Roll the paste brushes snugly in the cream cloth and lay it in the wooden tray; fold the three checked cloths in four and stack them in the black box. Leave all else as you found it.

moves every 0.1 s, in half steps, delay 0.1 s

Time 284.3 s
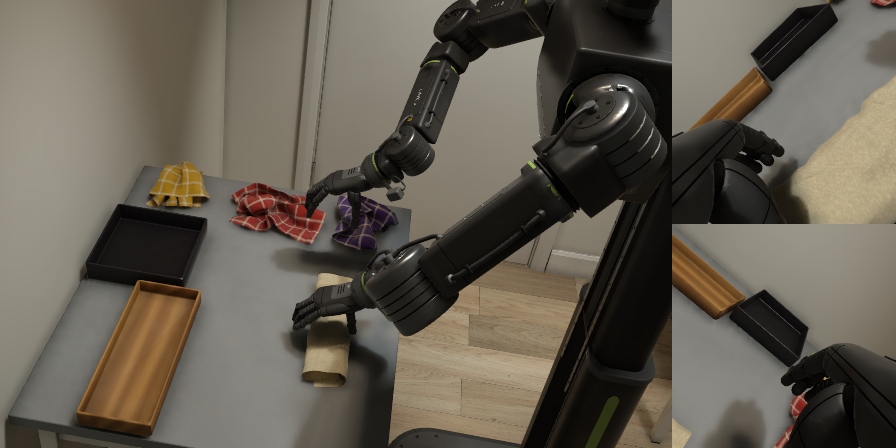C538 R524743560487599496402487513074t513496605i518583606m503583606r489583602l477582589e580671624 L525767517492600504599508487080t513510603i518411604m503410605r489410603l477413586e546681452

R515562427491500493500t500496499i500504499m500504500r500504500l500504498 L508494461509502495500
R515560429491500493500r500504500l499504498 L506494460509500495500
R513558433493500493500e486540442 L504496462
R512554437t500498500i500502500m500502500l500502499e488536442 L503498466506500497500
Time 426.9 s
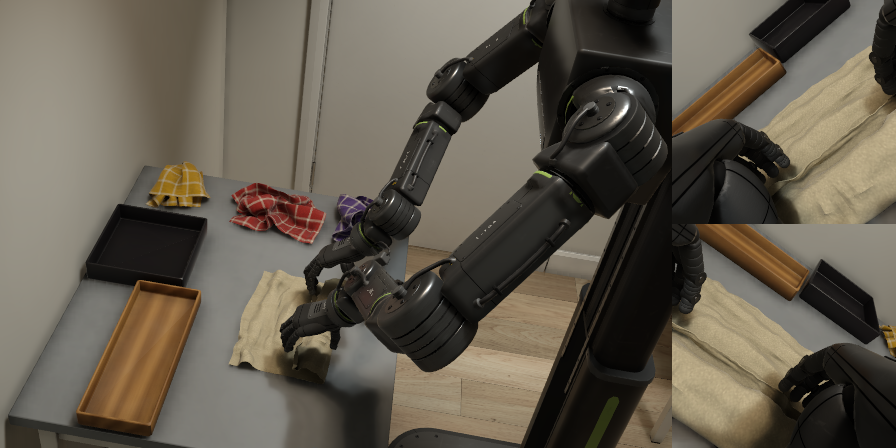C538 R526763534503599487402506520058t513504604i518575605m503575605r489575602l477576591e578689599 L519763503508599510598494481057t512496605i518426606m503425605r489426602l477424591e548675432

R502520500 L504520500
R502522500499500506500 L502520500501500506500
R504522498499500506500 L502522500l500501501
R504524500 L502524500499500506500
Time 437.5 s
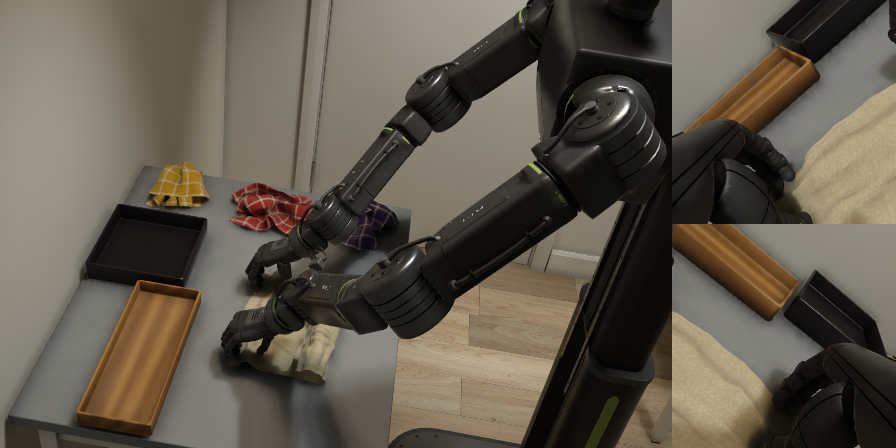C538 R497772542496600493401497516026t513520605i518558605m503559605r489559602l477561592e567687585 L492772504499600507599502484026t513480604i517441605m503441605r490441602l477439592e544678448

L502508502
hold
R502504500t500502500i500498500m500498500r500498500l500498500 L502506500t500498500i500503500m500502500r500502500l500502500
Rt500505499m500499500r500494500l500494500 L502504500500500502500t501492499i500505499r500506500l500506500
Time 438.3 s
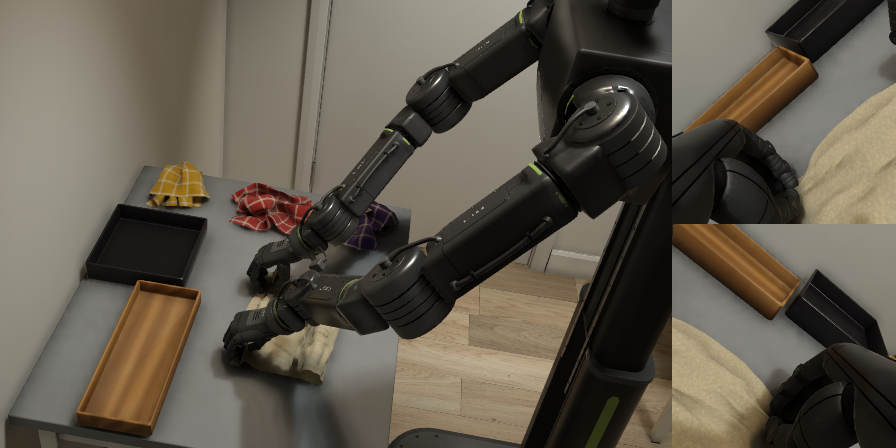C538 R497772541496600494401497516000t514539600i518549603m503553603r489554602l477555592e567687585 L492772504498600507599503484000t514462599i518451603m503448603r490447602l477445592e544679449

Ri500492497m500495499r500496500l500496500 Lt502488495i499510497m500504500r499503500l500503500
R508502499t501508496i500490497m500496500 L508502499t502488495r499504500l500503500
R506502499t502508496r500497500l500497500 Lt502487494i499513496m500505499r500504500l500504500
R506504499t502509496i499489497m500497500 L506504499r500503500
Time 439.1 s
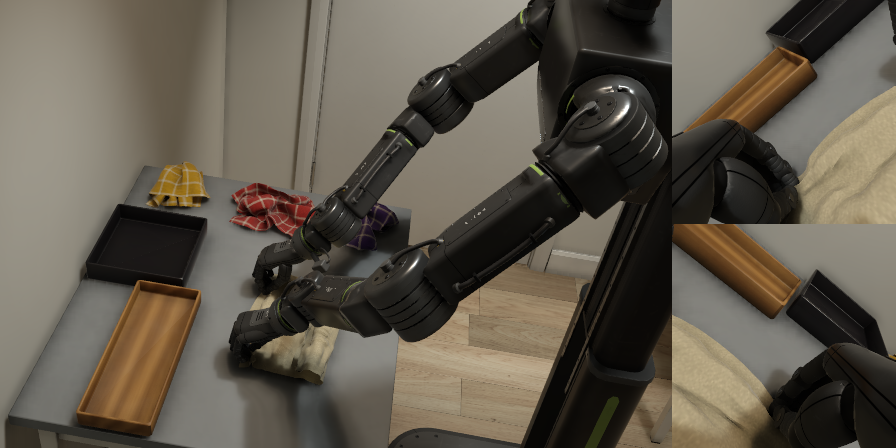C538 R498772541495600494401496516000t513544599i517548604m503546603r489547602l476548592e568687585 L493772504498600507599504484000t513460600i518450605m503453604r489454602l477453592e545679448

R508504501 L508504499m500505498l500501500
Rt502512493i498487495r500499500
Rl501499500 L506506499t502484492
Lm500506498l500501500
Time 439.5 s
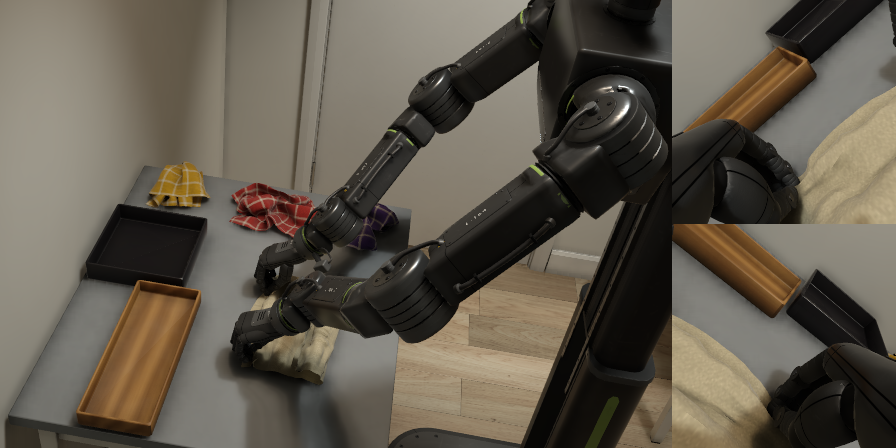C538 R499772541495600493401496516000t513545599i518548604m504545603r489545602l476546592e568688586 L494772504498600507599504484000t514460600i518450605m504453604r489456602l477454592e545679447

Rm500496499 Li499517494r500501500
Lt502483491i499517493
Rt503513493r500499500 Li498517493m501506497r500502500l500501500
R502506502i500486494 Lt502483491i496516493
Rl500499500 Ll500501500
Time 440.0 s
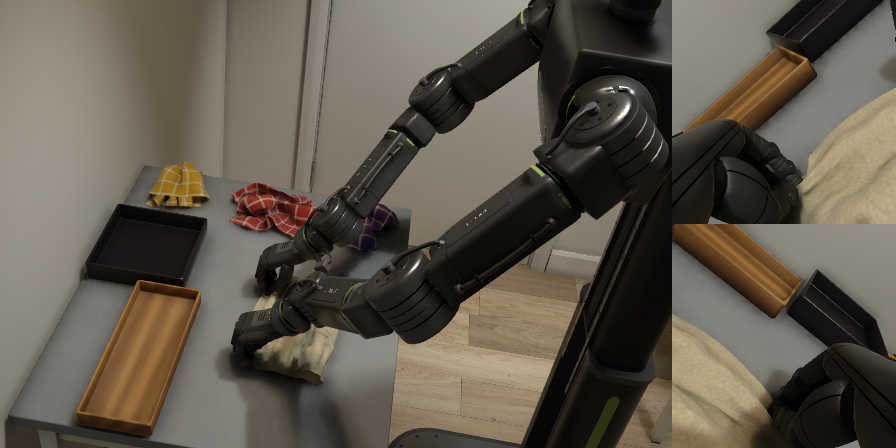C538 R499772541495600493401496516000t513544599i517548604m504544603r489544602l477546592e568688586 L494772504497600507599504484000t514459600i521452605m503454604r489457602l477455592e545679447

Ri499486494m500496498
Li498517493
Rt503513492
hold
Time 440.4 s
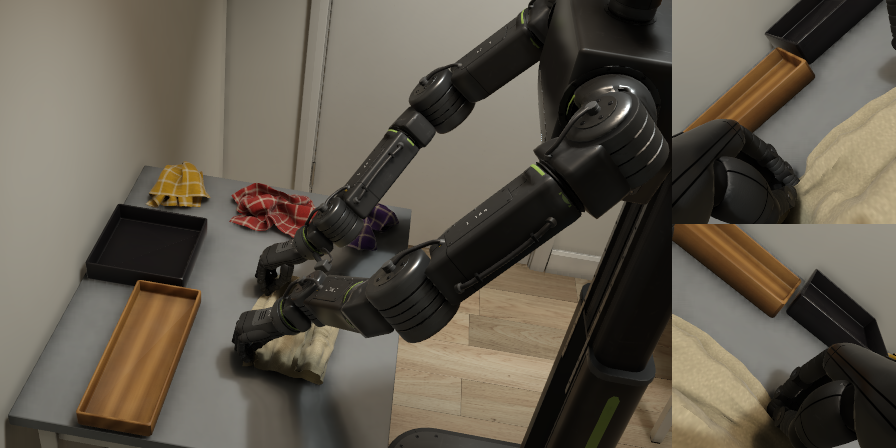C538 R499772541495600493401496516000t513545599i518547604m503544603r489543602l477545592e568688585 L494772504498600508599504484000t513458600i518451606m504454604r489458602l477456592e545679447

hold
Li500518492m500507497
hold
R502502502 L502502498
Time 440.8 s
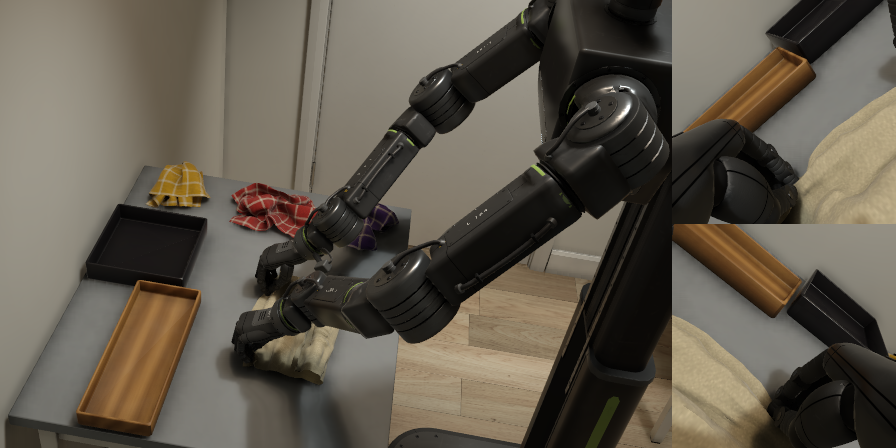C538 R499772541495600493401496516000t513545599i518547604m503544603r489543602l477545592e568688585 L494772504497600507599504484000t514458600i520452606m503454604r489458602l477456592e545679447

R502494502 L504496500i495515493l500501500
R504488500500502498500 L504488500i494514494
R504480500 L504482498500502498500i496515493
R506474501500502500500i499486494 L506476499500502500500
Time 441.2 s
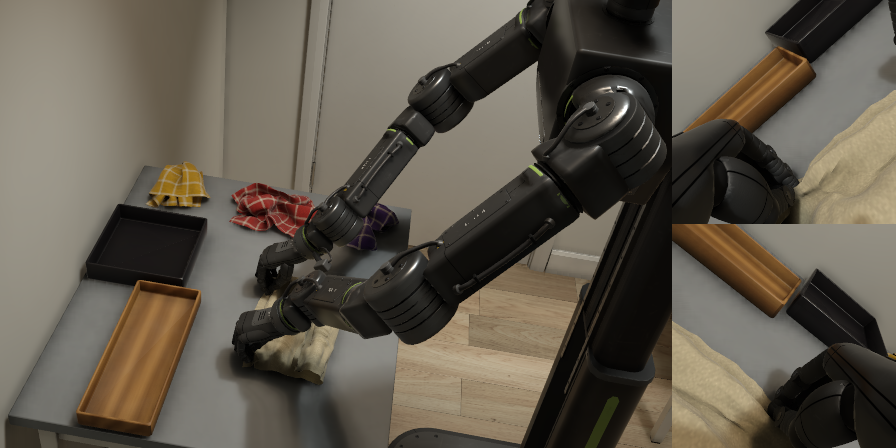C538 R499772541496600493401497517000t513545599i518548604m503544603r489543602l477545592e568688586 L494772504498600507599503484000t512457600i517452606m503455604r489458602l477457592e545679447

R508472499502502504500 L508474499502502502500i500518492
R512470497501500506500 L512472497501500506500
R518470498501500506500r500499500 L516472498501500506500
R522470498501500506500 L520472498501500506500r500501500
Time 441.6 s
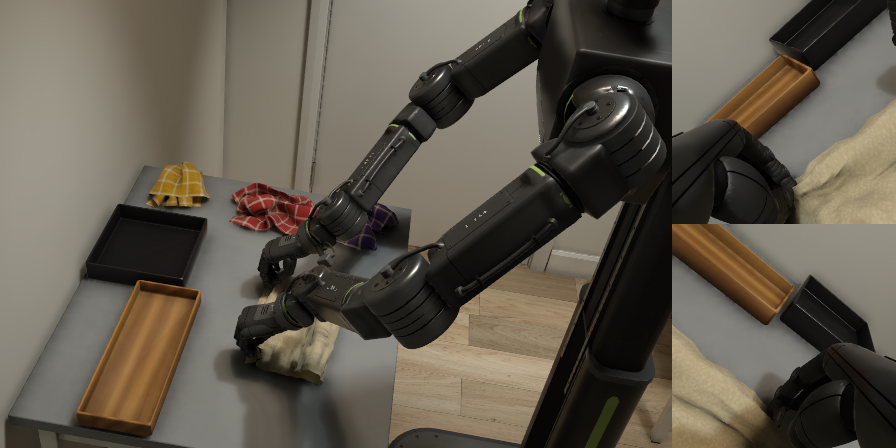C538 R500767541494600494402495517000t513545599i518547604m503544603r489543602l477545592e569687589 L495767503497600508598504483000t511457600i515451606m503455604r489458602l477457592e545677443

R526470497501500506500 L520472496501500506500
R522474496t500492505i499497501m500499502r500495500l500495500 L518476498
R517484496 L514484497500500504500
R508492499500500502500i499495500m500498501r500501500l500499500
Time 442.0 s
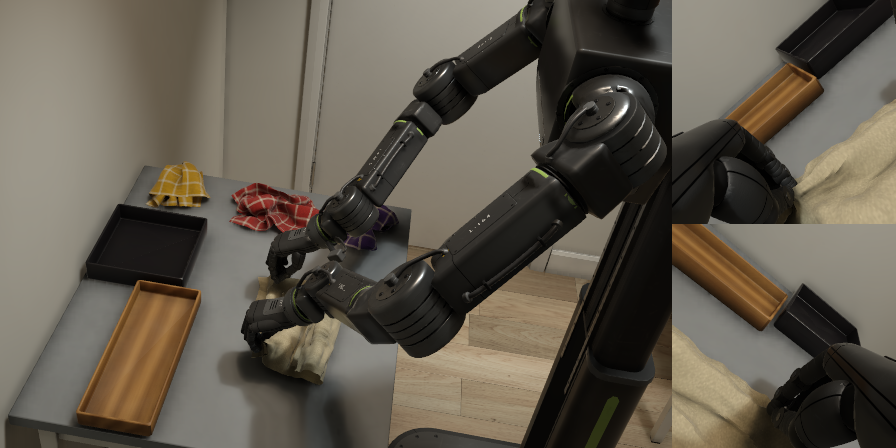C538 R504763540491599495402492517000t513542602i518548606m503544605r489540602l477542592e571687593 L498763503494599508598507483000t511457600i515451606m503455604r489459602l477457592e546676439

Rt500502499i499493497m500499499l500503500
Rt500501500i500495498m500499500
hold
R506494501500500502500m500499500 L504494500500500502500
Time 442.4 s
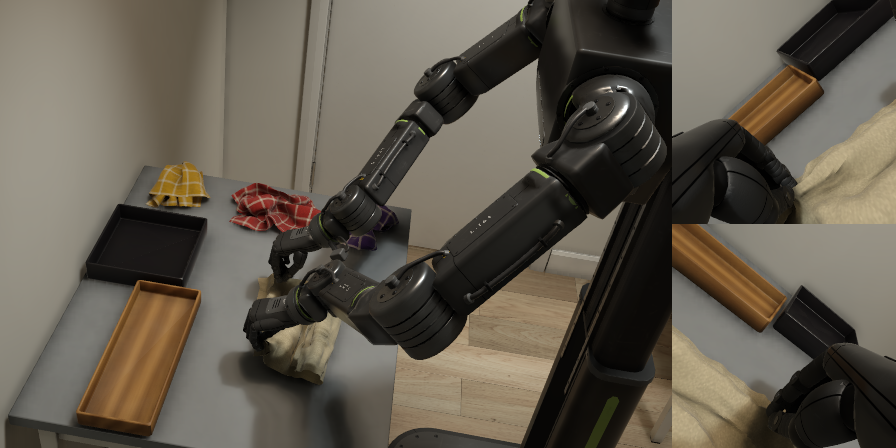C538 R504762540491599495402492517000t513540603i518546606m503543605r489542602l477544592e572687594 L498763503493599508598508483000t511457600i515451606m503455604r489459602l477457592e546676438

R514484497501500506500 L512484499501502506500
R524474496501500508500 L520474498503502508500
R531468493501502510500 L528470497503502510500
R537468494501502510500 L532470497503502510500
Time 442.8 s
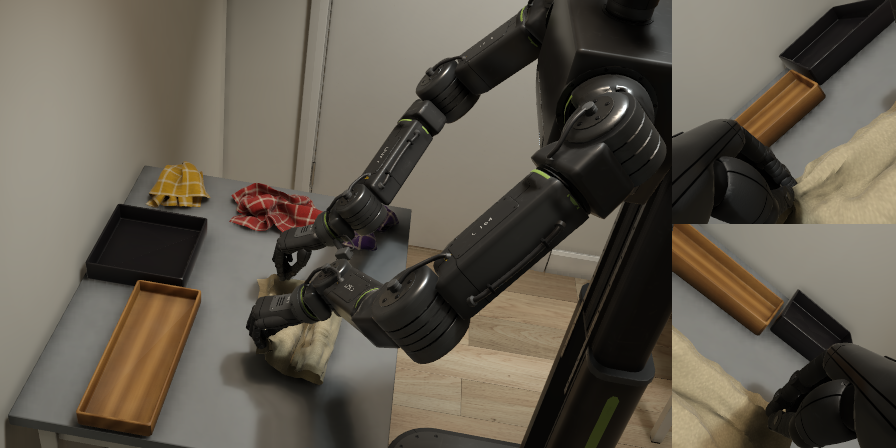C538 R506760540488599495402489517000t513540603i518546606m503543605r489542602l477544592e573688595 L500761503490599509598511482000t511457600i515451606m503454604r489459602l477457592e547676436

R539470494503502512500 L533472495503502512500
R541474494503502512500t500500499 L535476495501502512500
R541480494503502512500 L535482493501502512500
R541488492501502510500 L537488494503502510500
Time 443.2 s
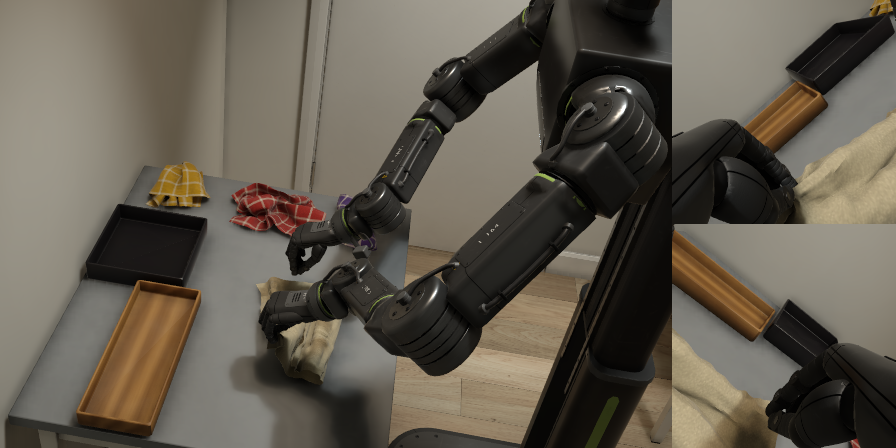C538 R512755539482598497403483518000t513539603i518546606m503543605r489542602l477544592e576689598 L505756502484598510597517481000t511457600i515451606m503454604r489459602l477457592e550676432

R541492492501502510500e518508504 L537494494503502510500t505484491
R541498492501502510500 L537498494503502510500
R543500492503500510500 L539500494501500510500e515506489
R543502492503500508500i500497499 L539502494501500510500
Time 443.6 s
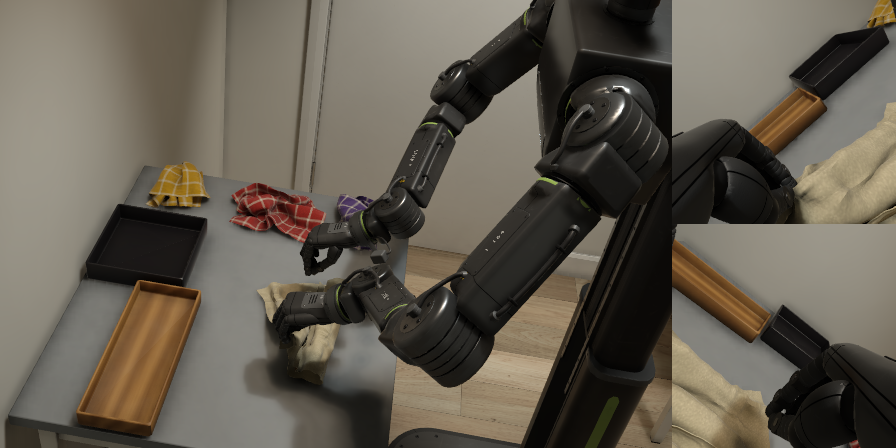C538 R518754538476597497405477519000t513539603i518546606m503542605r489542602l477544592e580690599 L510755501479597512595523481000t511457600i515451606m503454604r489459602l477457592e553677429

R545502492501500508500 L539502494501500508500
R545502492501500508500 L539502494503500508500
R543504494501500510500 L539502494503500508500
R541504494503500510500e533516495 L537502494503500510500
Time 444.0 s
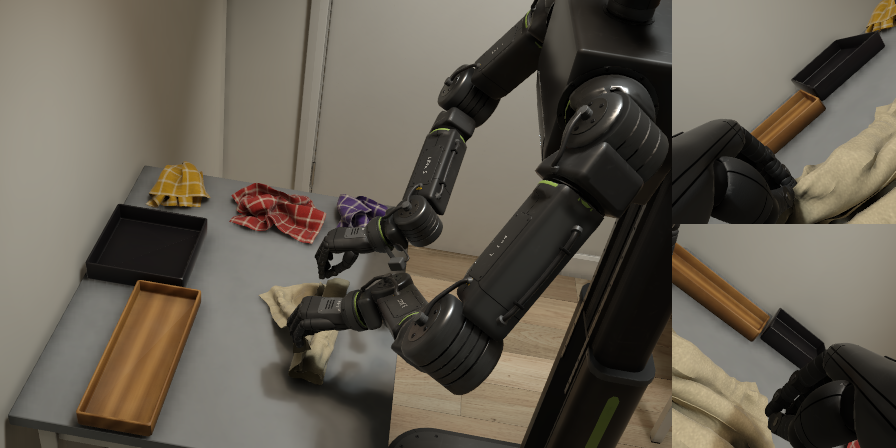C538 R524754536472596499406473519000t513539602i519546606m503542605r489542602l477544592e584692599 L516756500474596512594528481000t511458600i515451606m503454604r489459602l477457592e556678427

R539506494503500510500e537518494 L535506495501500510500
R537508494501500510500e539518490 L533508495501500510500
R535514493501500510500e539518488 L533512495501500510500
R535518493501500510500e540518486 L531514495501500510500
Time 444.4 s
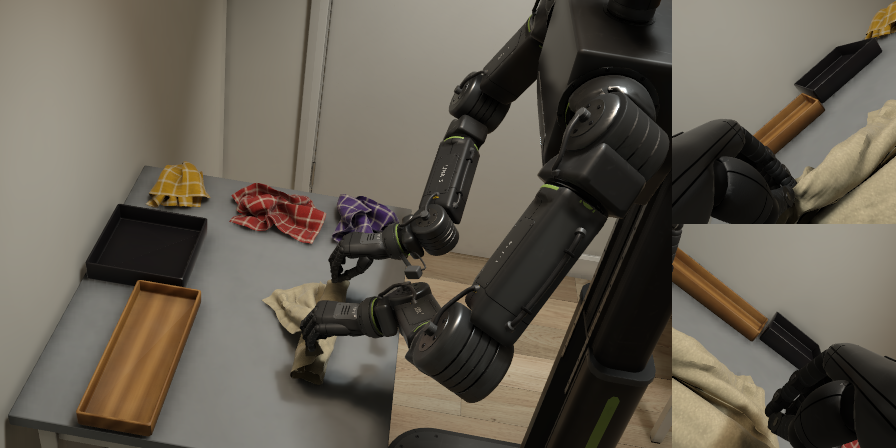C538 R530755535466594500407467518000t513539602i519546606m503542605r489542602l477544592e589694598 L521757499469594513593533481000t511458600i515451606m503454604r489459602l477457592e560680426

R533522495503500510500e538518484 L531520495503500510500
R533524495503500508500e540518482 L529522495503500508500
R531526495501500508500e544518480 L529524495503500508500
R529524495501500508500e542516480 L524520496501500508500
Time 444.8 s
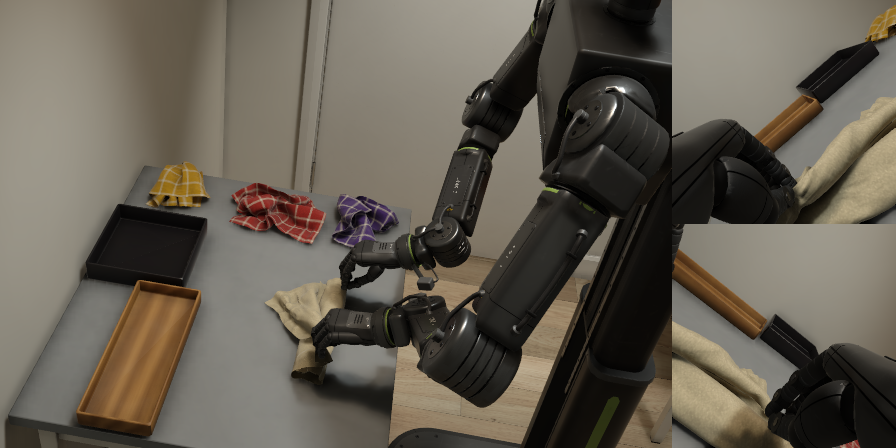C538 R534759535462592501409462518000t513539602i519546606m503542605r489542602l477544592e595697596 L525760498465592515591538482000t511458600i515451606m503454604r489459602l477457592e563683427

L518514498
hold
R504502500
R502502500
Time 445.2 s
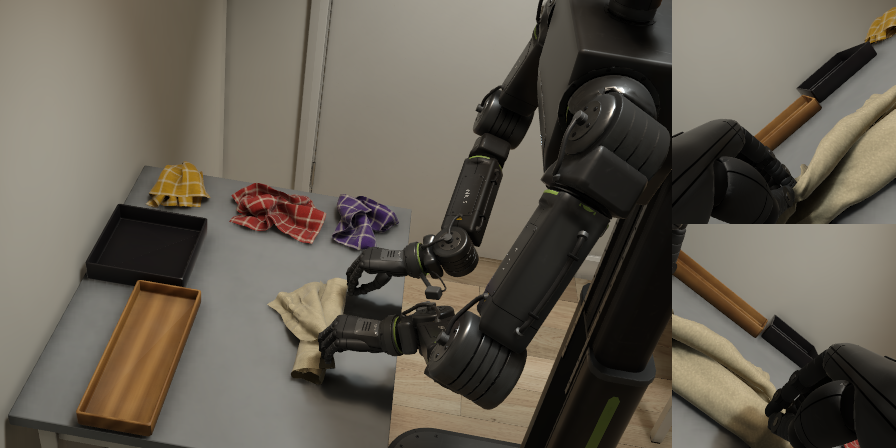C538 R537761534459591501410459518000t513539602i519546606m503542605r489542602l477544592e601699594 L527762498462591515590541482000t511458600i515451606m503454604r489459602l477457592e565685428

hold
hold
R494484501499492494500t500499500
R486468503499484488500t500497501i500499500m500502500r500502500l500502500
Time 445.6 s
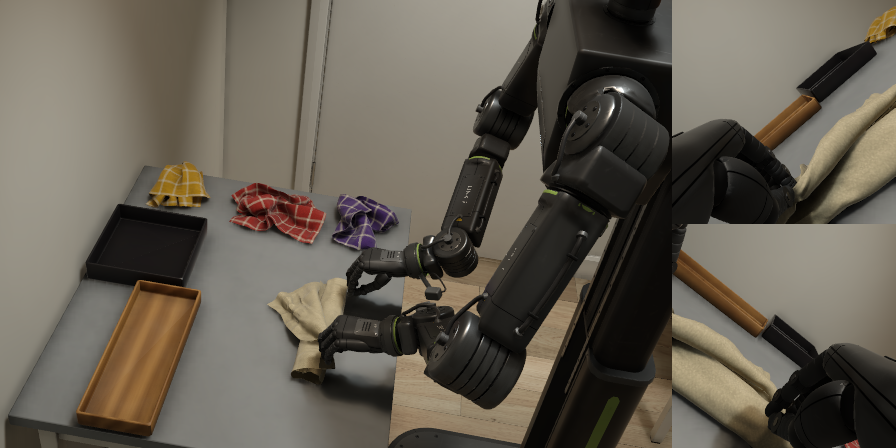C538 R537762534459591501410459518000t513539602i519546606m503542605r489542602l477544592e601699594 L527762498462591515590540482000t511458600i515451606m503454604r489459602l477457592e565685428

R478458504498478484500t500491501i500503500m500506500r500506500l500506500
R474456501498476482500t499492502l500505500
R470462501498474482500t500490501i499506500m500507500r500507500l500507500
R466470499498474482500t500496501i499503500m500503500r500504500l500504500
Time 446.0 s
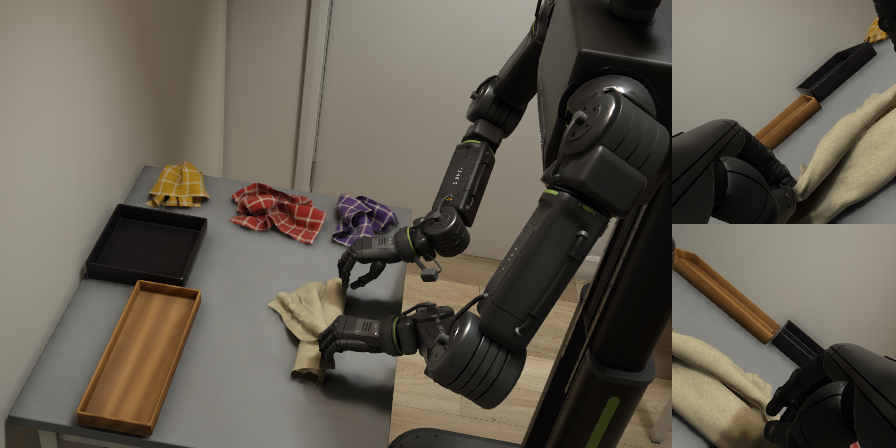C538 R534756534467594496406468508004t512531604i519548606m503548605r489548602l477549592e598696599 L527762498462591515590540482000t511458600i515451606m503454604r489459602l477457592e565685428

R460480498500472484500t500494500i499505500m500505500r500506500l500506500
R454490495502470484500t500498500i500502499m500503500r500503500l500503500
R446494493504466484500t500495500i500505499m500505500r500505500l500505500
R440496492504466484500t500498500i500502500m500502500r500502500l500502500e427464509
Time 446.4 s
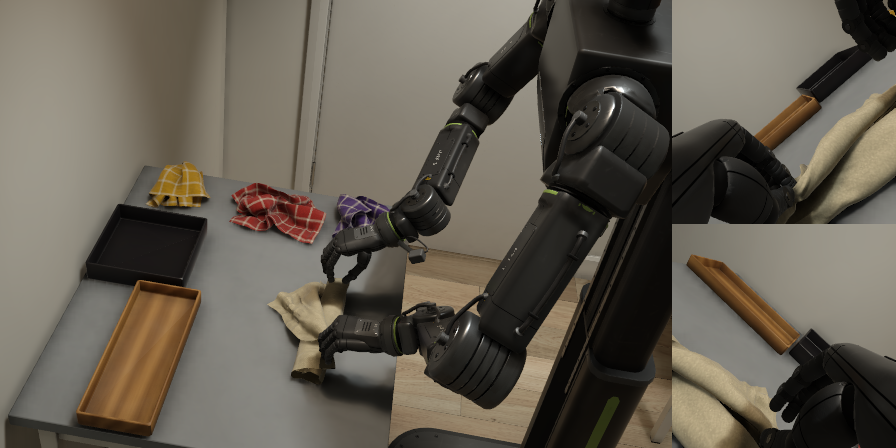C538 R529753534476597493403476495014t512526604i518553605m503552605r489553602l476555592e591693604 L527762498462591515590540482000t511458600i515451606m503454604r489459602l477457592e565685428

R437496492504466484500t500495500i500505500m500505500r500505500l500505500
R437496490504466484500t500497500i500503500m500503500r500503500l500503500
R439496490503464486500t500495500i500505500m500505500r500505500l501505500
R445496488505466486500t500497500i500502500m500502500r500502500l501502500
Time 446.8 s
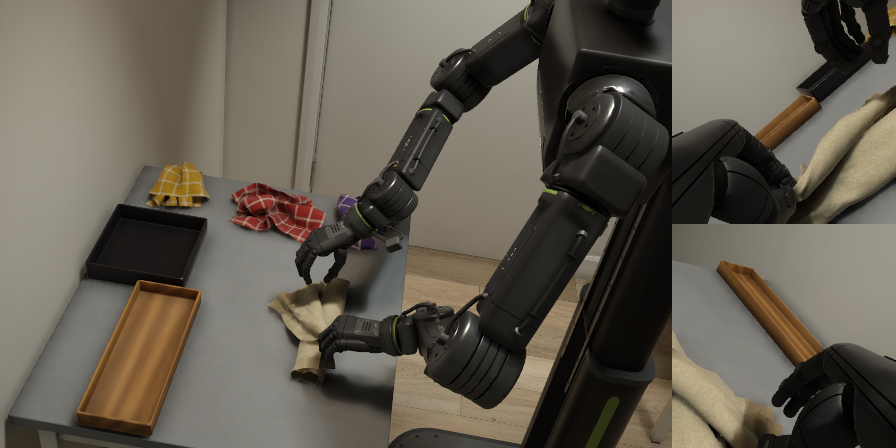C538 R518753532488599491404486474023t512521604i518558605m503558605r489558602l476560592e580687605 L527762498462591515590540482000t511458600i515451606m503454604r489459602l477457592e565685428

R453498489505468488500t500496500i500503500m500503500r500503500l500503500
R461500490505472492500i500502500m500503500
R467506491503474494500i500502500r500502500l500502500
R471512491502476496500t501498500i500502500m500502500r500502500l500502500
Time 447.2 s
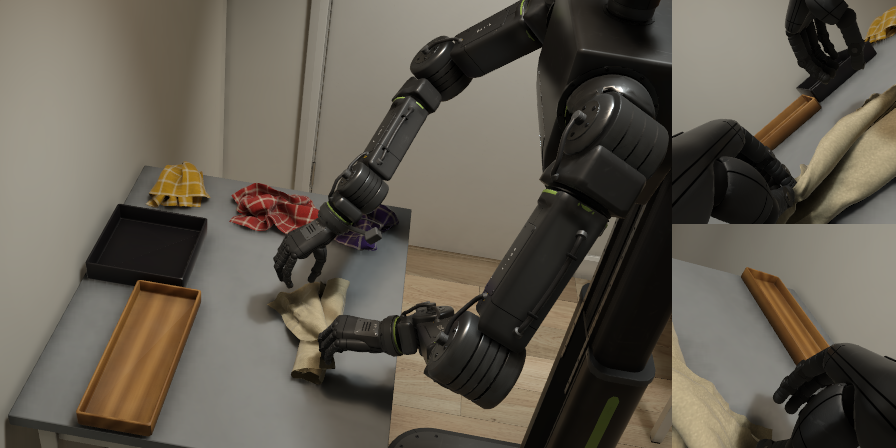C538 R511754530495600493410492458031t512517604i518561605m503561605r489562602l477563592e569681603 L527762498462591515590540482000t511458600i515451606m503454604r489459602l477457592e565685428

R473518489504476496500
R475522489504476496500t500498500i500502500m500501500r500502500l500502500
R479526490504476496500
R483526492504478496500
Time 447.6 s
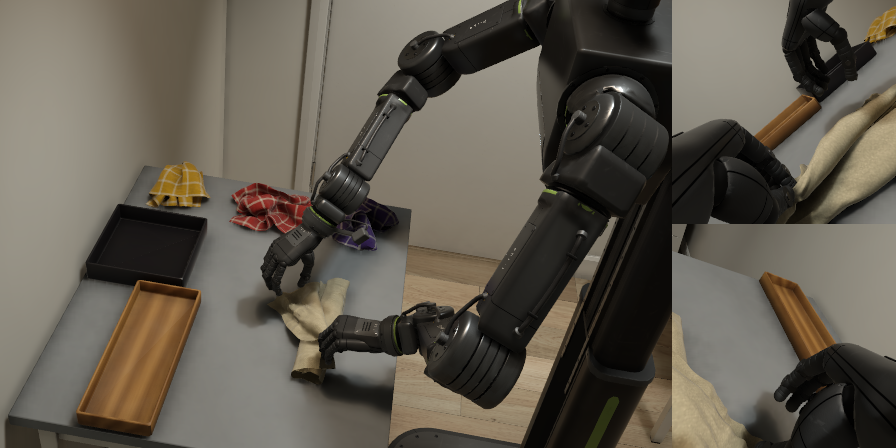C538 R507756529498600494415495447034t513516604i518563605m503563605r489563602l477565592e563677599 L527762498462591515590540482000t511458600i515451606m503454604r489459602l477457592e565685428

R488518495
hold
hold
R502500500500498500500
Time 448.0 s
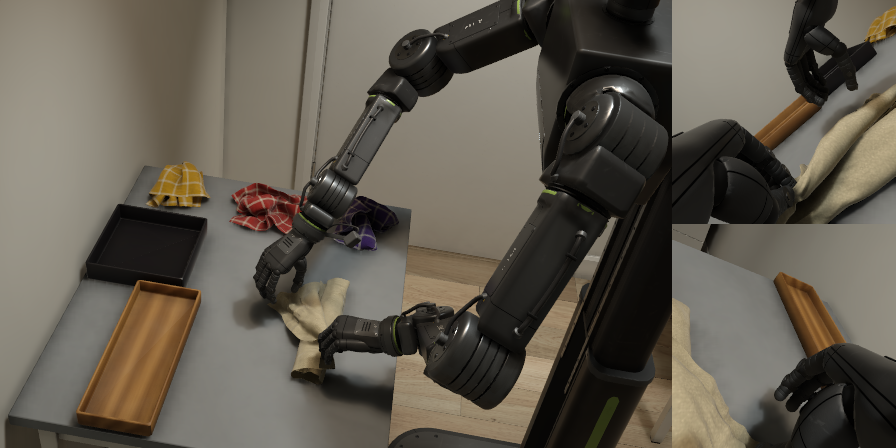C538 R504760528500600496420497439035t512515604i518564605m503563605r489564602l477566592e558675595 L527762498462591515590540482000t511458600i515451606m503454604r489459602l477457592e565685428

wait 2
R502498500
R504500502
R513510513
R524522524
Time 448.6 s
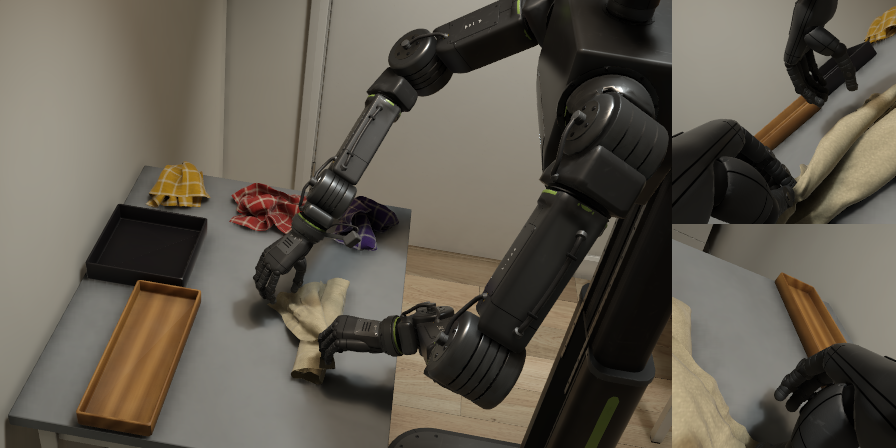C538 R504760528500600496421497439035t512515604i518564605m503563605r489564602l477566592e558674595 L527762498462591515590540482000t511458600i515451606m503454604r489459602l477457592e565685428

R527530529
R525532527
R518530518
R511528509
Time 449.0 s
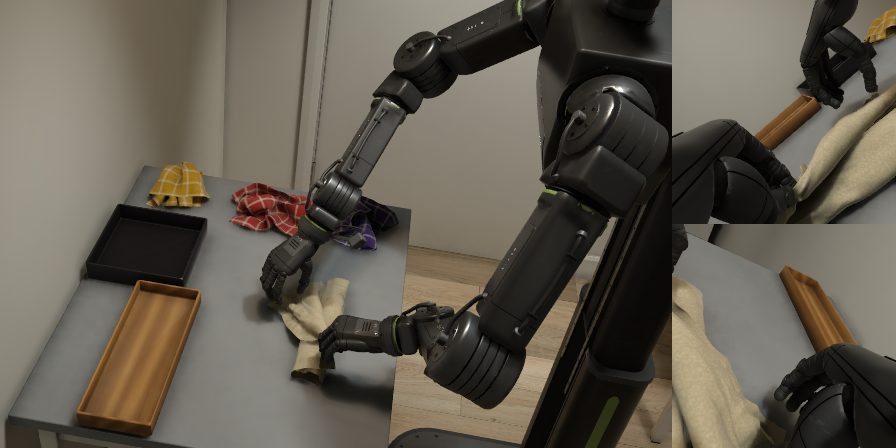C538 R507764531500600496421497439035t512515604i518564605m503563605r489564602l477566592e561677597 L527762498462591515590540482000t511458600i515451606m503454604r489459602l477457592e565685428

R508526505498500500500
R504524502
R504520502498500498500
R504518502
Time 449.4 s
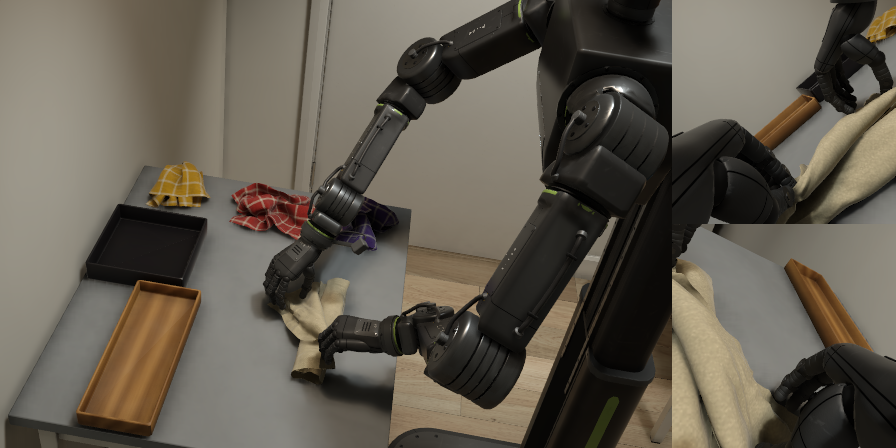C538 R508768532500600495421497439035t512515604i518564605m503563605r489564602l477566592e562679595 L527762498462591515590540482000t511458600i515451606m503454604r489459602l477457592e565685428

hold
R502506500
hold
hold
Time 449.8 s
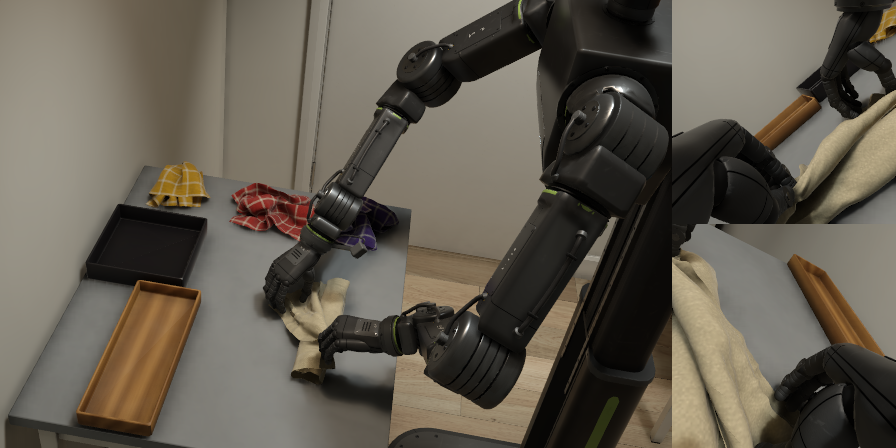C538 R509771533501600495421498439035t512515604i518564605m503563605r489564602l477566592e562680594 L527762498462591515590540482000t511458600i515451606m503454604r489459602l477457592e565685428

hold
hold
R502502500
R502504500
hold
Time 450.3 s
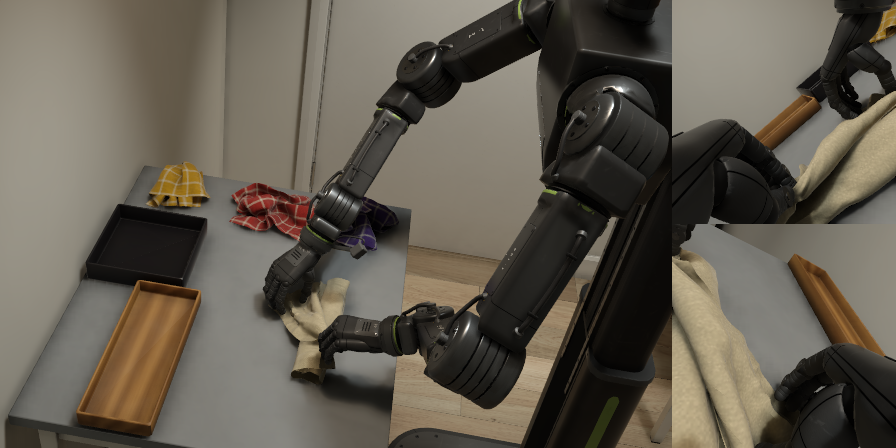C538 R509771532501600495421498439035t512515604i518564605m503563605r489564602l477566592e562680594 L527762498462591515590540482000t511458600i515451606m503454604r489459602l477457592e565685428

R502504500
R502506500
R502506500
hold
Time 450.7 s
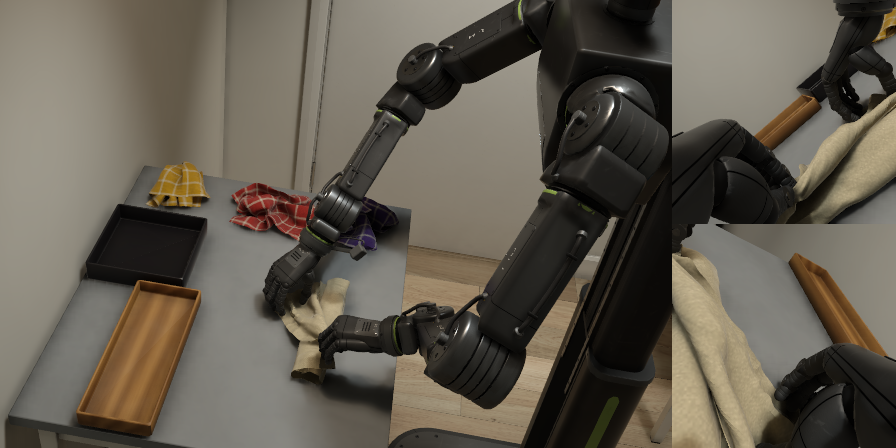C538 R509772532501600495421498439036t512515604i518564605m503563605r489564602l477566592e562680593 L527762498462591515590540482000t511458600i515451606m503454604r489459602l477457592e565685428

Rt500503500i500498500m500498500r500498500l500499500
Rt501507500i500497500r500494500l500494500
Rt502516497i500493499m500497499
R502504502t502522495i499490498m500495499r500496500
Rt502518495i499491498m500495499r500497500l500497499
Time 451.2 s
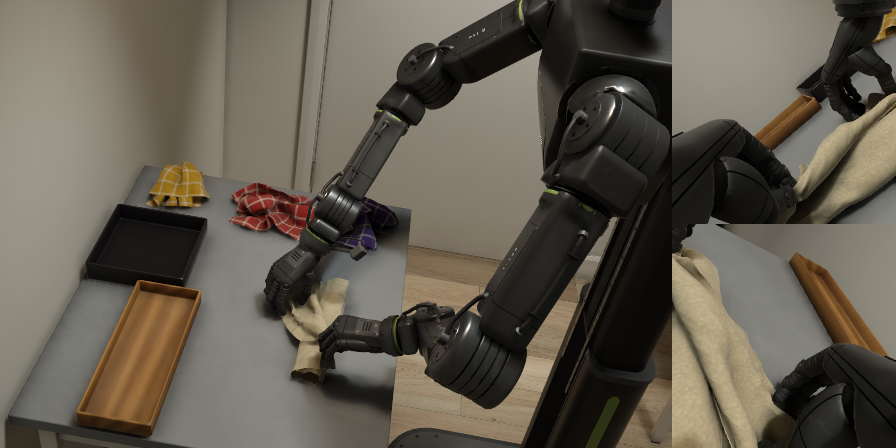C538 R509772532501600495421498439028t513520604i518560605m503561605r489560602l477561592e562680593 L528762498462591515590540482000t511458600i515451606m503454604r489459602l477457592e565685428

Rt501510497i500493499m500495500r500496500l500496500
Rt500501500i500498500r500495500l500496500
R504502502t499495503i500501501r500496500l500496500
R504504502t499493503i500502501m500499501r500496500l500496500
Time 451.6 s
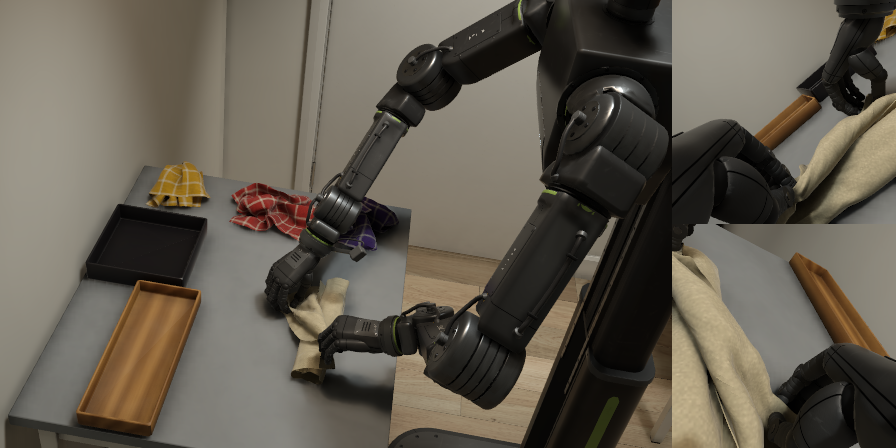C538 R508772532501600495421498439003t514537599i517551603m503555603r489556602l477557592e562680592 L527762498462591515590540482000t511458600i515451606m503454604r489459602l477457592e565685428

Rt499493503
Ri500502501r500498500l500498500
Rt499496501
Rt499496501i500502501m500501501r500499500
Rt499495502i500503501r500501500l500501500
R504504504t499494502m500503501r500504500l500504500
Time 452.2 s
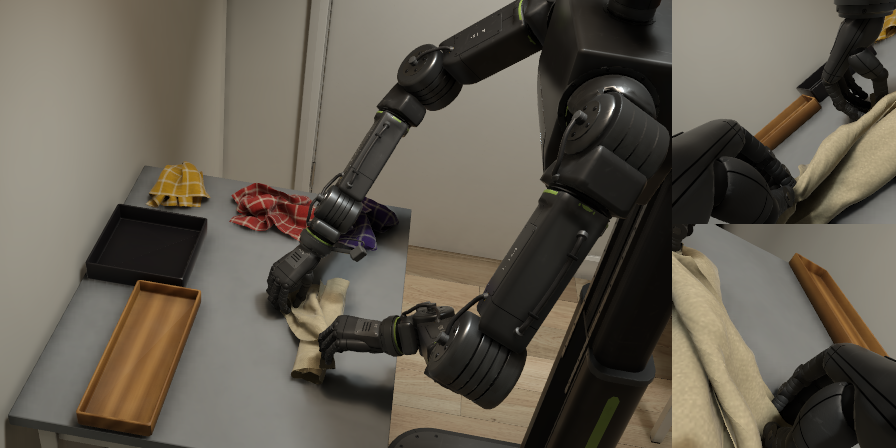C538 R509772532501600495421497439010t513530603i517552604m503554604r489551602l476552592e562680592 L527762498462591515590540482000t511458600i515451606m503454604r489459602l477457592e565685428

Rt499493502i501503501m500501502
R504504504500500500500t499495502i501500501m500500502r500501500l501501500
Rt500500501m500501501r500497500l501497500
Rt501510497i500494498m500499499r500496500l500496500
Rt502517494i499490497m500496499r500496500l500496500
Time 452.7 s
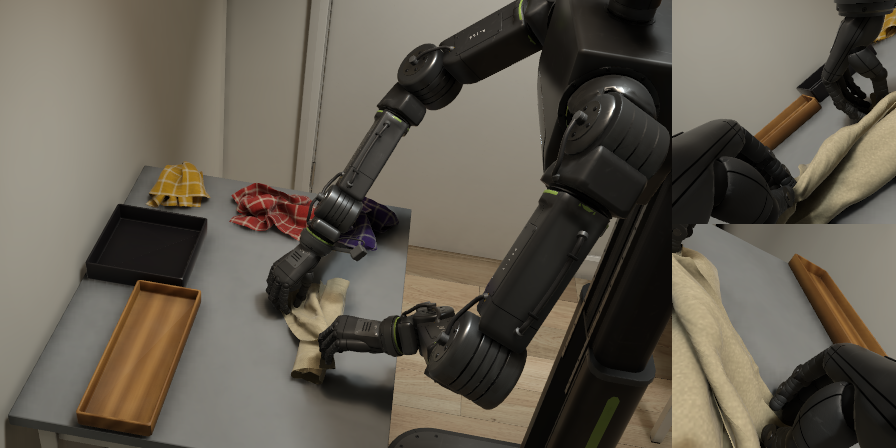C538 R509772532501600494421497439011t513529604i518553605m503554605r489552602l477554592e562680593 L527762498462591515590540482000t511458600i515451606m503454604r489459602l477457592e565685428

R504504502t501515494
Rt501510496m500497500
R504504502t501511496i500493498m500498500r500498500l500498500
R504504502t501511495m500498499
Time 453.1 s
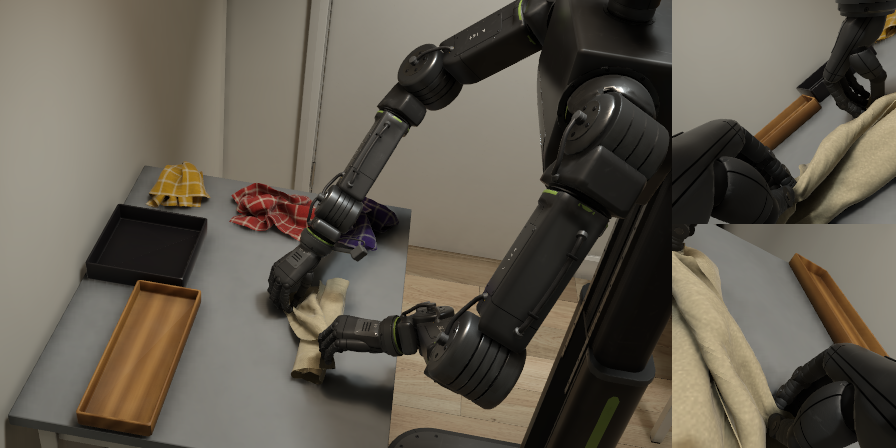C538 R509772532501600494421497439000t513538601i517549604m503550604r489549602l477551592e563680593 L527762498462591515590540482000t511458600i515451606m503454604r489459602l477457592e565685428

Ri500492497m500498499r500498500l500498500
Rt501511495i499491497m500497500
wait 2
R504504502t502512495r500499500l500499500
Ri500490497
hold
R504506502m501497499r500499500l500499500
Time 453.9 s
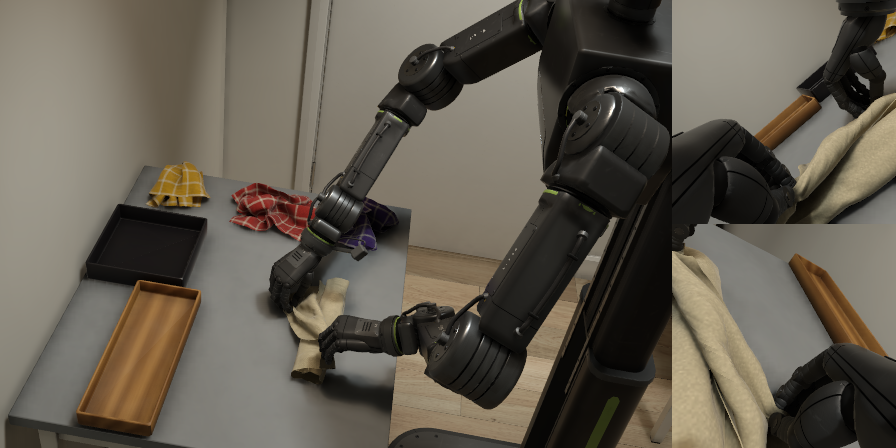C538 R509772533501600494421497439000t513539602i517549605m503548604r489546602l477548592e563680593 L528762498462591515590540482000t511458600i515451606m503454604r489459602l477457592e565685428

Rt502513494
hold
Rm500497499
Rr500499500
Ri499489496
R502498500500500500500
R504496500500502500500l500499500
R504492500
R506486503500504500500
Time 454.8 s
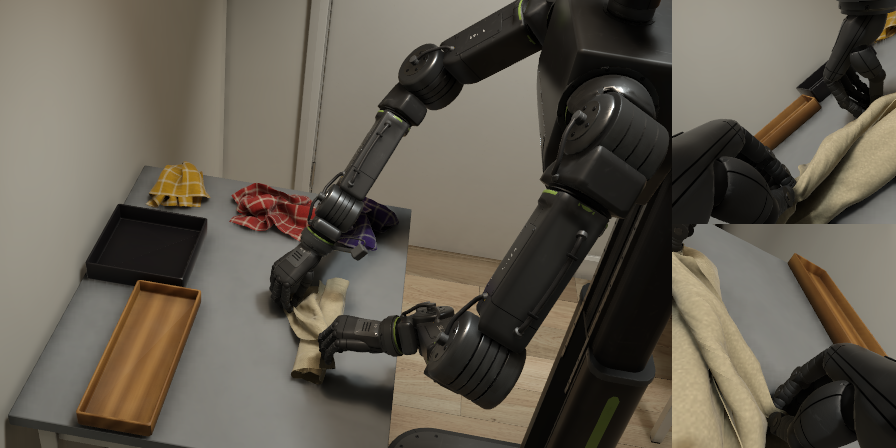C538 R509772533501600494421497439000t513539602i518549605m504548604r489544602l477546592e563681593 L527762498462591515590540482000t511458600i515451606m503454604r489459602l477457592e565685428

R506480503
R508478503498506502500
R508476503498510502500
R508476505498512504500
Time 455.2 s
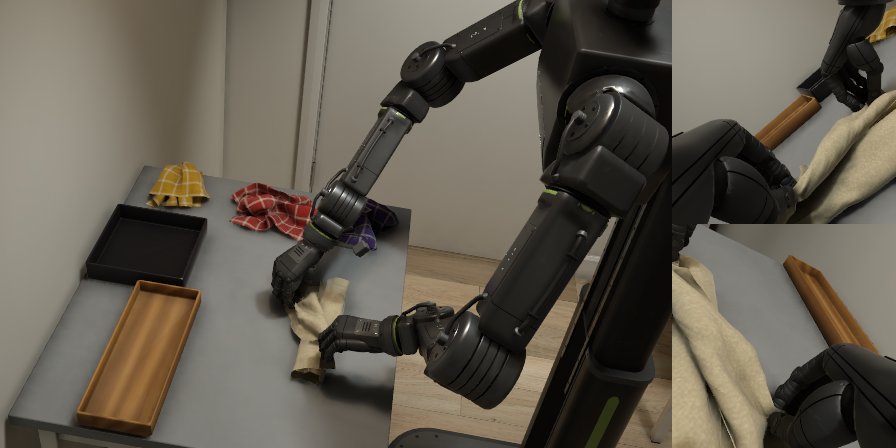C538 R510769533500600494419496441000t513539602i519549605m504548604r489544602l477546592e564681596 L527762498462591515590540482000t511458600i515451606m503454604r489459602l477457592e565685428

R507474507497512506500
R509476507495512506500
R509474507495512506500
R513474507495516508500
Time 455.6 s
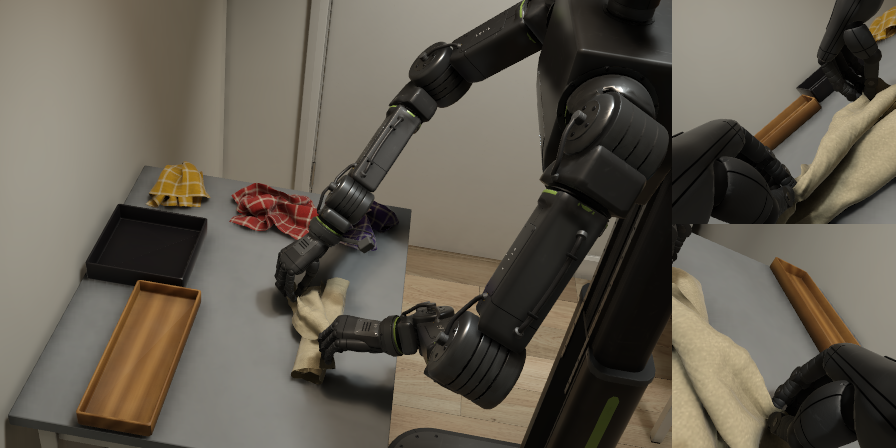C538 R511765534498600492416494447000t513539602i519549605m504548604r489544602l477546592e569682600 L527762498462591515590540482000t511458600i515451606m503454604r489459602l477457592e565685428

R515472510495520508500
R521472510495524510500
R523472508497526510500m500497499
R527474509497526512500
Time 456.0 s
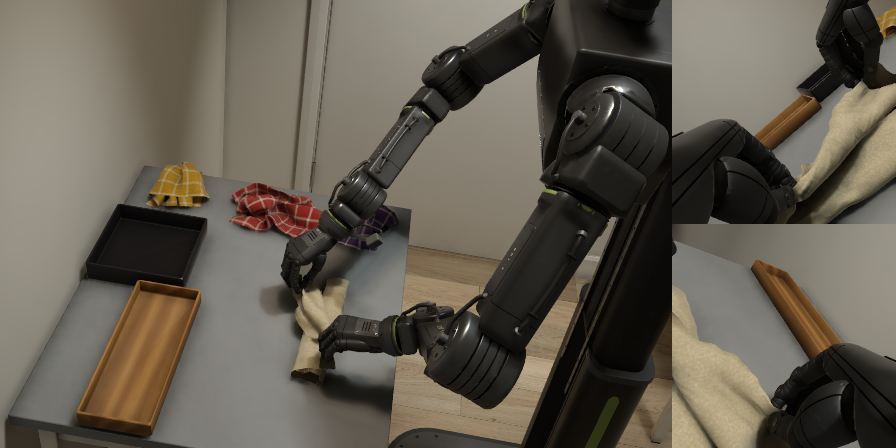C538 R513761535493599490411489456000t513539602i519549605m504548604r489544602l477546592e575685603 L527762498462591515590540482000t511458600i515451606m503454604r489459602l477457592e565685428

R527478509497526512500
R529486509495526512500
R529490509495524512500
R531494507497524512500e553522495
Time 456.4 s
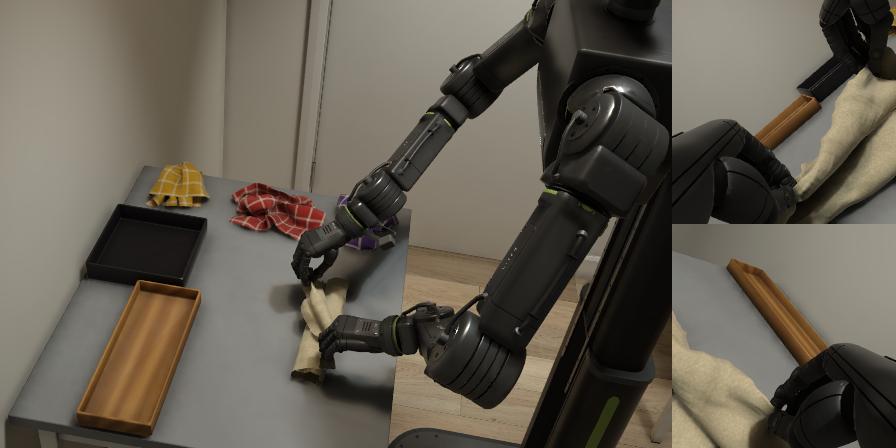C538 R517758536485598490406483469000t513539602i519549605m503547604r489544602l477546592e585690604 L527762498462591515590540482000t511458600i515451606m503454604r489459602l477457592e565685428

R533496507497524512500
R536496506497524510500
R536498506497524510500
R536498504497524512500
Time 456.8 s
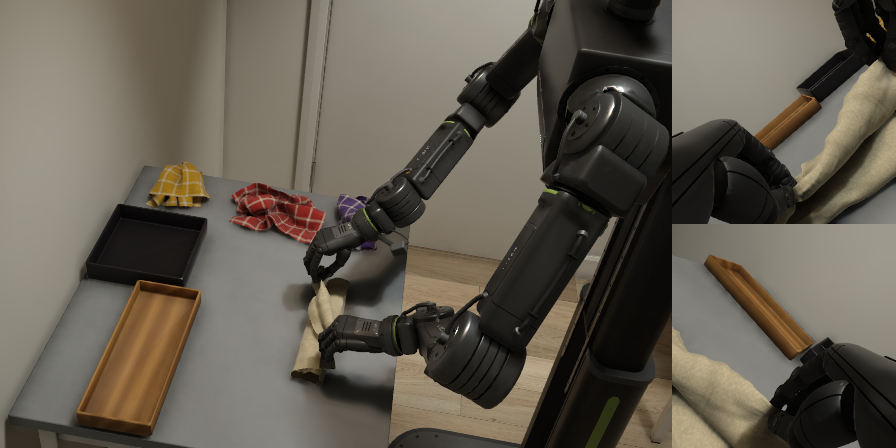C538 R521757537478597490404477482000t513539602i519549605m503547604r489544602l477546592e594693604 L527762498462591515590540482000t511458600i515451606m503454604r489459602l477457592e565685428

R536500502497524512500
R536502500497524512500
R536504498499524512500
R536508498501524512500
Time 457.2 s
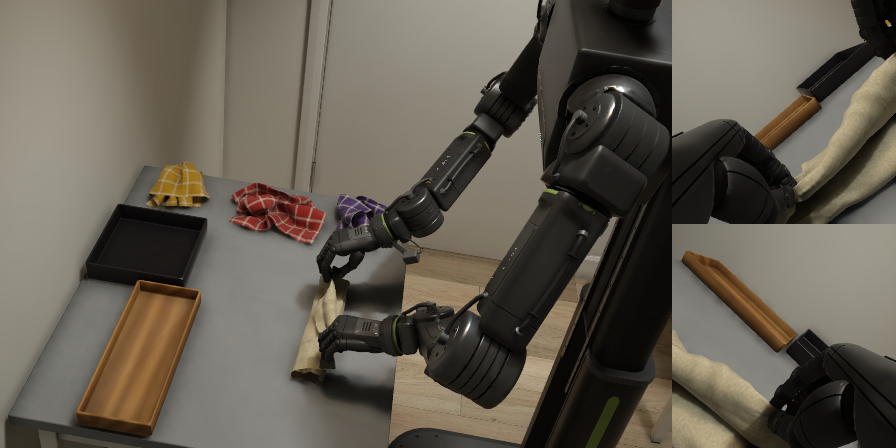C538 R526757538471595492404471495000t513539602i519549605m503547604r489544602l477546592e602696601 L527762498462591515590540482000t511458600i515451606m503454604r489459602l477457592e565685428

R536510498501524512500
R534514497501524512500
R536518498501524510500
R537522496501524510500e528514465
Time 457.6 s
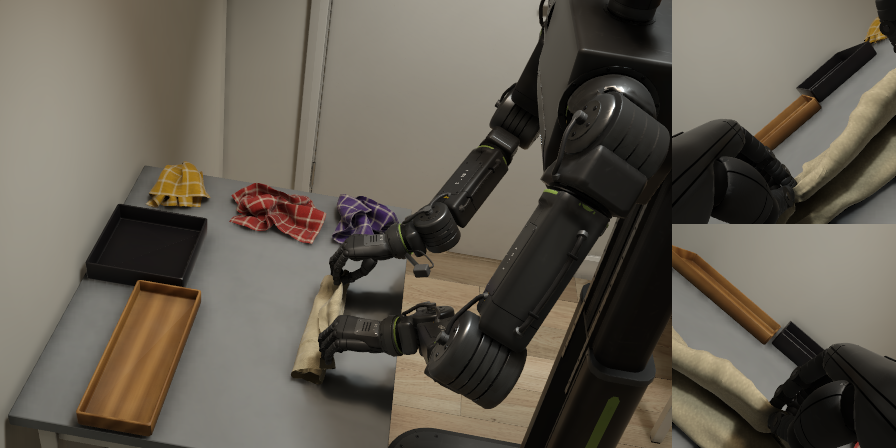C538 R532759537465593496407465507000t513539602i519549605m503547604r489544602l477546592e609699596 L527762498462591515590540482000t511458600i515451606m503454604r489459602l477457592e565685428

R535524495501522510500
R526518497501516508500
hold
hold
